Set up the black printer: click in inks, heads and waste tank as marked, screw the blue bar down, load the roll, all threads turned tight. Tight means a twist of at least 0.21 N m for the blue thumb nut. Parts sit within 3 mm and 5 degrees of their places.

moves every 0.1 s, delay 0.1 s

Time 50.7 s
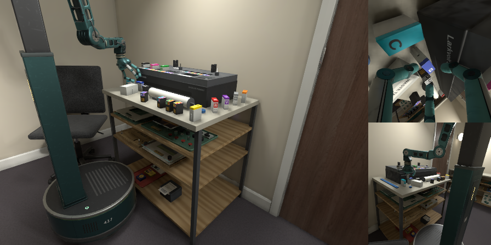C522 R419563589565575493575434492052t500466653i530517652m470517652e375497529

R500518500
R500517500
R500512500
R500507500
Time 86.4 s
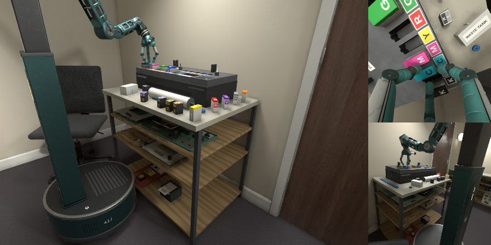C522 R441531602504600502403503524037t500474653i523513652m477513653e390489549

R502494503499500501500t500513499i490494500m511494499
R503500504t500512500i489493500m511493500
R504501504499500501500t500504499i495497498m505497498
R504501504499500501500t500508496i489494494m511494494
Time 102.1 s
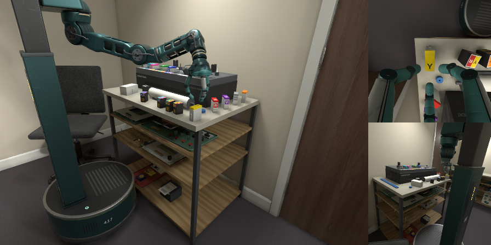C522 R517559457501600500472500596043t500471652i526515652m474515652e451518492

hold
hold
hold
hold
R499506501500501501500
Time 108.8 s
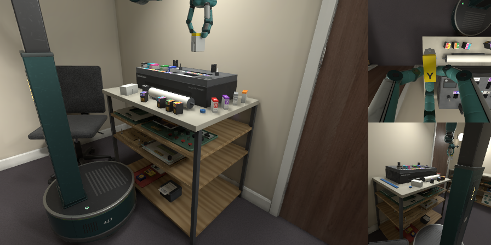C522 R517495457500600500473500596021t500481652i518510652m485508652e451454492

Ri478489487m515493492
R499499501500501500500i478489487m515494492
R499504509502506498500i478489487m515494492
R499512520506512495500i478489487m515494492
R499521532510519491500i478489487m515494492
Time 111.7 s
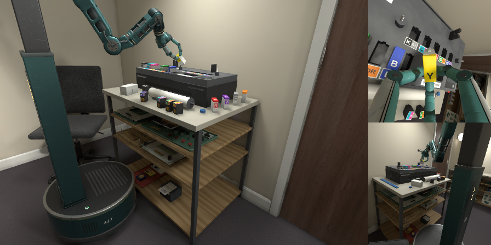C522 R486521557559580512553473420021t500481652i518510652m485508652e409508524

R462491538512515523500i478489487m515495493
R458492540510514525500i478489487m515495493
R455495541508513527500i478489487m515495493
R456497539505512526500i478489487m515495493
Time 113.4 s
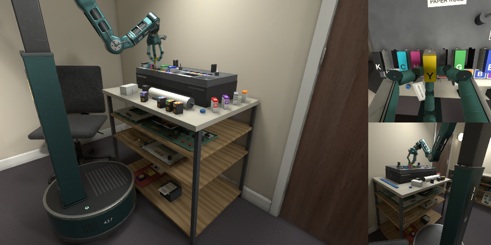C522 R453529588503599516524515404021t500481652i518510652m485508652e406508534

R500504499i477490487m515496494
R500503499i477490487m515496493
R501501498500500499500i477490487m515496493
R499500499499500498500i477490487m515496493
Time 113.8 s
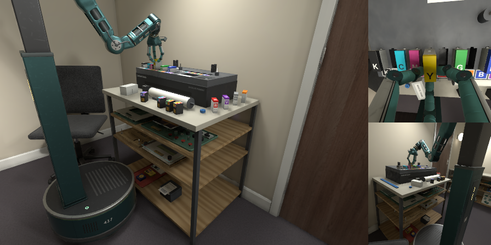C522 R454531588502599515524514404021t500481652i518510652m485508652e406508534

R497500500497500497500i477490487m515496493
R497501502495500497500i477490487m515496493
R499502505493500499500i477490487m515496493
R501503506493500501500i477490487m515496493
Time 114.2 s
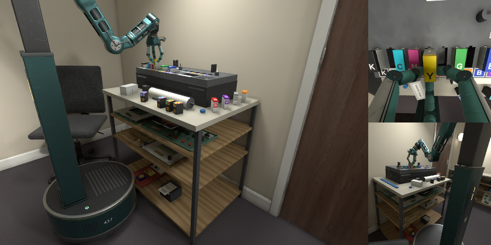C522 R453531588505600508524507403021t500481652i518510652m485508652e405507536

R502503505495500502500i477490487m515496493
R502504502497500502500i477490487m515496493
R501504501i477490487m515496493
R500504500i477490487m515496493
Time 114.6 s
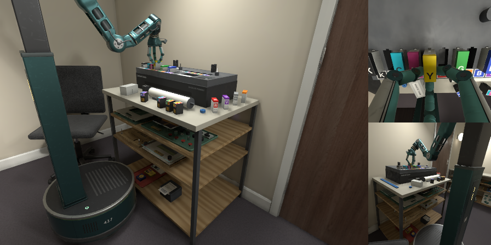C522 R453533589502600503524502403021t500481652i518510652m485508652e407506538

R500503500i477490487m515496493
R500503500i477490487m515496493
Ri477490487m515496493
R500501500i477490487m515496493
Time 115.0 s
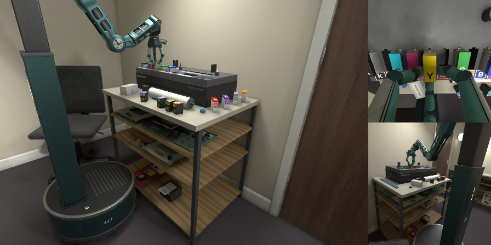C522 R453534589502600503524502403021t500481652i518510652m485508652e407506538

Ri477490487m515496493
Ri477490487m515496493
Rt500511495i484493492m510498496
Rt500503499i496498499m502499499
Rt500499500i501500500m499500500
Rt500499500i501501500m499501500
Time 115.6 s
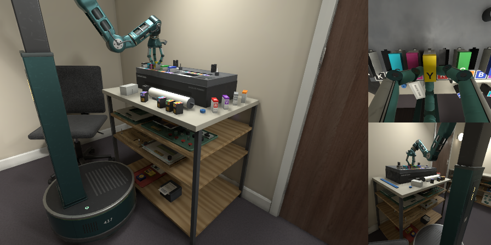C522 R453534589502600503524502403024t500479653i519511652m484509652e407506538

Rt500499500m498501500
Rt500498499i501501499
Rt500496499i503502499m497502500
Rt500496500i502501500m495503500
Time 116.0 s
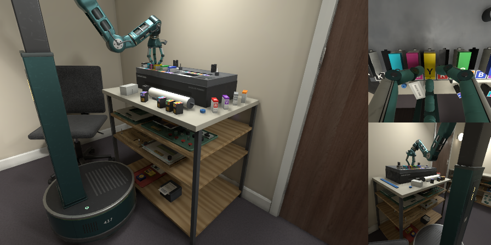C522 R453534589503600503524502403029t500477652i521512652m483510652e407506538

Rm495503500
hold
R500497500
R500488500
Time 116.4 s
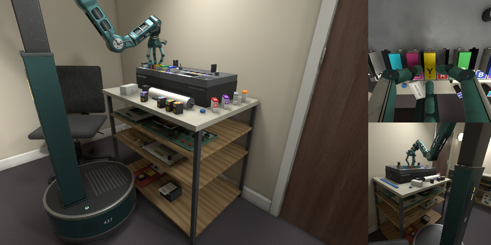C522 R453534589502600503524502403035t500474652i522513652m478513652e407506538

R501483501t500503500i498499500m503498500
R502488502499500500500t500509500i493496500m508495500
R503496503499500501500t500512500i491495500m510494500
R503500503t500511500i490494500m510494500
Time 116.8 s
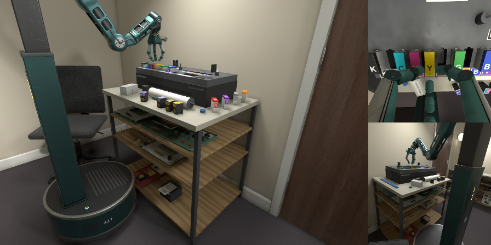C522 R454529590502600502524502403017t500484652i516509652m485508653e409504540

R504500504499500501500t500505500i496498500m505497500
R504501504t500503500i496498500m504498500
R503501504t500503499i497498499m504498498
R503500503499500501500t500501500i500500501m501500500
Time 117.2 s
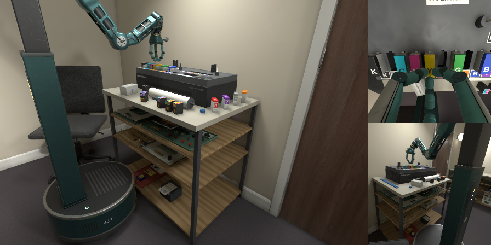C522 R456530591501600501524501403007t500489652i511506652m490506652e411503541

R503501503t500502499i498499499m503498499
R503505502t500499501i499499501m499500501
R501510500i499499500
R500511499
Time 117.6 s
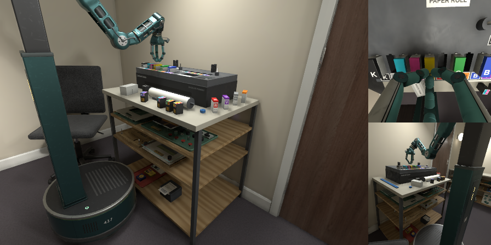C522 R457532592500600500524500403006t500489653i510506653m491505652e411503542

R500511499
R500509500
R500508501
R500510500
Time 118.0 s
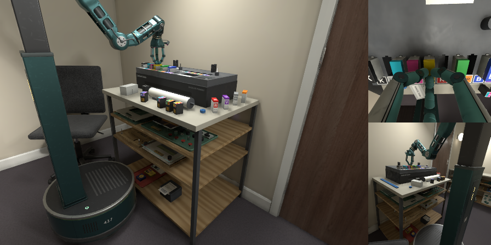C522 R457534592501600501524501403006t500489653i510506652m491505652e410503541

R500512500
R500515500
R500517500
R500520500
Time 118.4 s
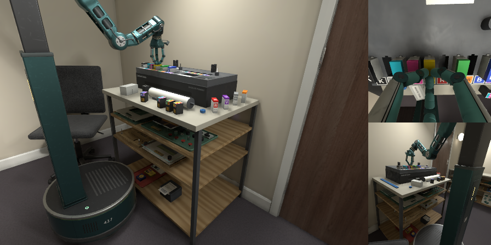C522 R456535592501600502524501403006t500489652i510506652m491505652e410503541

R500522500
R500523500i500500501
hold
Rt500501500i499499500m501500500
Rt500505498i494496497m506497497
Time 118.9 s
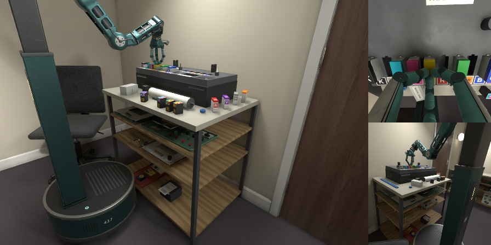C522 R456535592502600503524502403006t500489652i510506652m490506652e410503541

R500519500t500509496i489494494m511494494
R501506499t500511495i486492492m514492492
R498492496499501502500t500509495i487493492m512493492
R489479492503502502500t500500499i497498497m503498497
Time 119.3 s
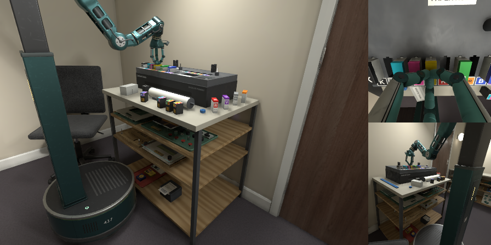C522 R456535593500600501524501403000t500493650i506504650m494504650e410504541

R478470488508503502500t500486501i511506501m489507501
R468474484512504502500t500479503i519511503m481511503
R464480484513504503500t500481502
R466485486513504504500
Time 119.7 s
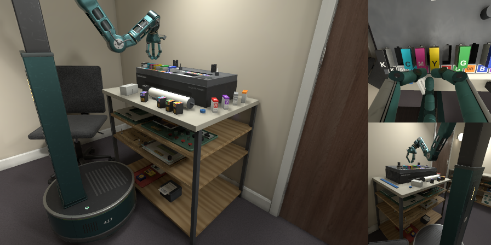C522 R445524587498599517519517403033t500474652i521512652m479512652e403509534

R474489489510503504500i505503500
R486495493505502502500t500499500m498501500
hold
R499500500
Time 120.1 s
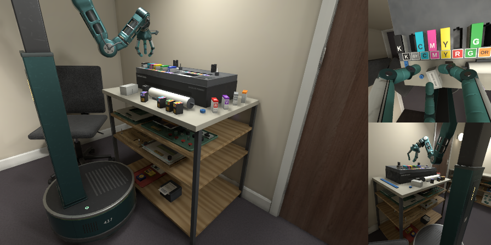C522 R437521585497596526515526405042t500470652i526515652m475515653e397512529

hold
B499500499
B494500495
B485500487
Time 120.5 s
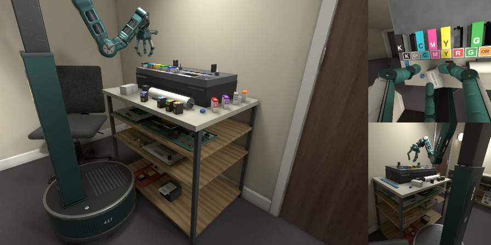C522 R437521585496597526515526405043t500470652i526515652m474515653e397512529

B475501477
R498498497501500500500 B465501468
B456502461
B448502455
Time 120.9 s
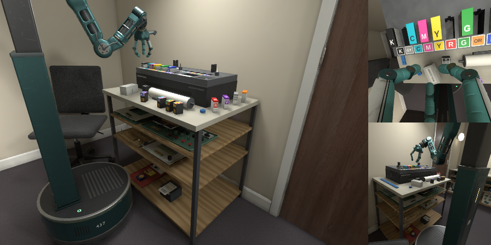C522 R434521572498596526508526404043t500470652i526515652m474515653e388512517

R499500499 B442503449
B437503445
B433504441
B430504438
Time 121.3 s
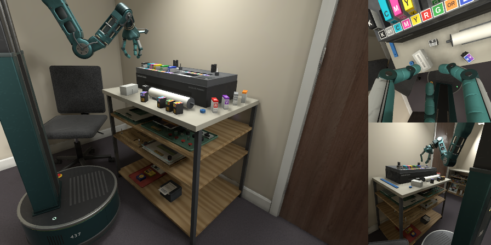C522 R424521545502596526494526404043t500470652i526515652m474515653e369512497

B428504437
B428504437
B430504438
R500500501 B433504441
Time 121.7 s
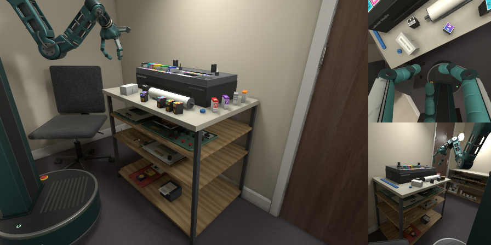C522 R405521515507596526476527407043t500470652i526515652m474515653e343512478

B436504445
B441503449
B448503455
B456502462
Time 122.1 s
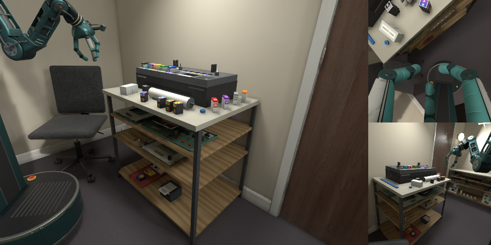C522 R383521490511596524460527412043t500470652i526515652m474515653e319512466

B465502470
B474501478
R503502502 B484501486
hold
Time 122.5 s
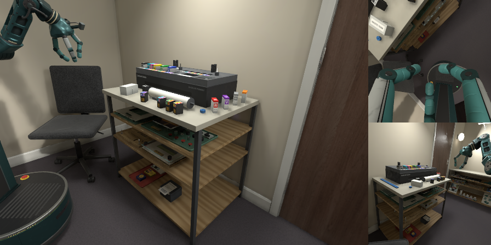C522 R373521482513596523454527415043t500470652i526515652m474515653e307512462

R502501501 B504501493
B515501485
B525500472
B535499460
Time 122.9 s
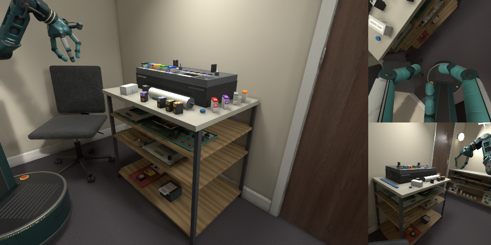C522 R375521481514596523453527416043t500470652i526515652m474515653e312512461

B545498450
R502501498 B554497445
B560497439
B565496435
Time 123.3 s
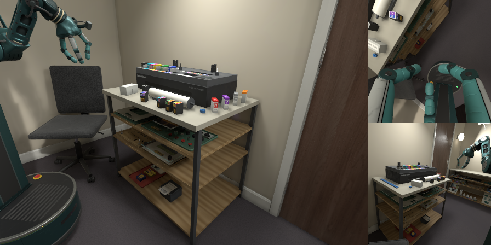C522 R396521464516596521442527423043t500470652i526515652m474515653e331512452

B568495431
B571495429
B571495431
B570495433
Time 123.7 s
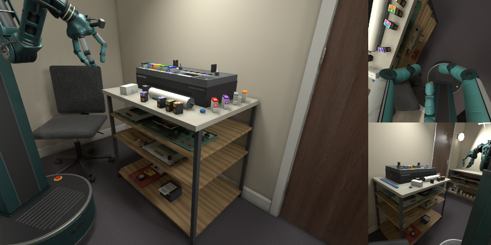C522 R421521435520596517428526436043t500470652i526515652m474515653e356512436

R500500499 B567495435
B562496442
B556496449
B548497456
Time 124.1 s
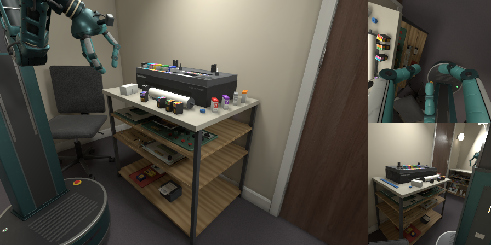C522 R441521404522596514418526450043t500470652i526515652m474515653e375512418

B540497464
R498499502 B530498475
B519498485
B508499495
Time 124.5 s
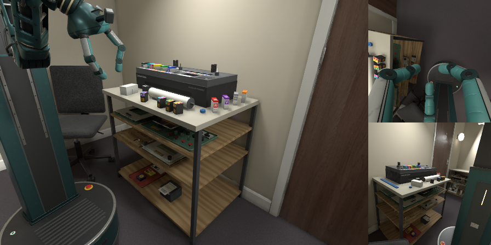C522 R449521384524596512413526459043t500470652i526515652m474515653e384512407

R498498503 B504499503
B506499512
B512499522
B518499534
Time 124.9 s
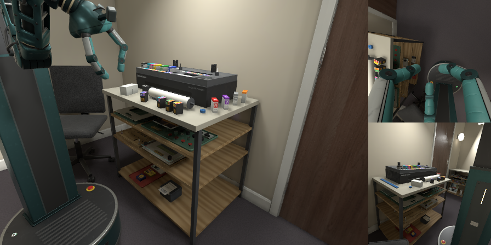C522 R451520386524596511414527457043t500470652i526515652m474515653e387512407

R504502498 B523500546
B528500557
R501501501 B532501566
R500500502 B535502573
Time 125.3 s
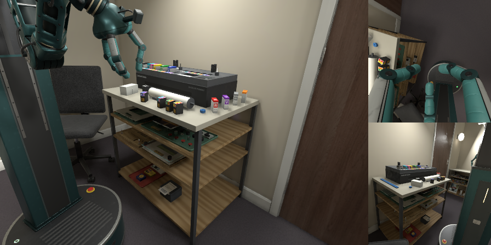C522 R466521393522596514419527447043t500470652i526515652m474515653e401512407

B538502581
B541503585
B544503589
B545504591
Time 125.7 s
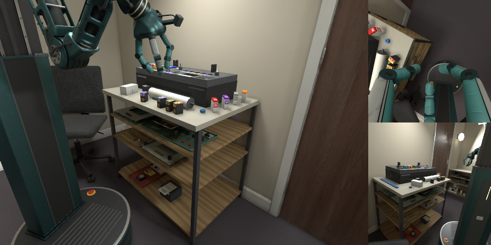C522 R487521412519596519433527431043t500470652i526515652m474515653e421512411

B546504592
R500500502 B545504591
B544504588
B543505585
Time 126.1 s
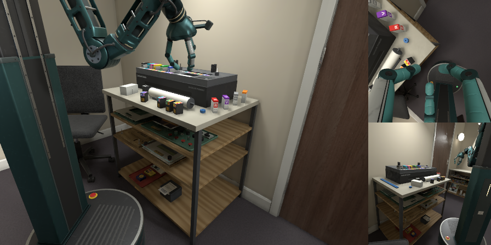C522 R506521438513596523452526417043t500470652i526515652m474515653e442512421

B541504580
B538504572
B535503565
B531503557
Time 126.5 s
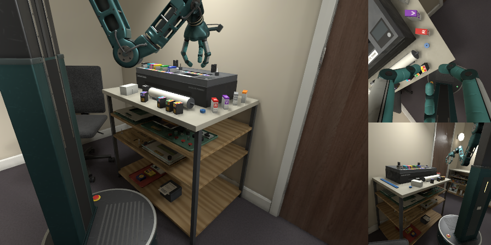C522 R517521465508596525471526408043t500470652i526515652m474515653e457512434

R499499499 B526503547
B521502537
B516502526
B510502517
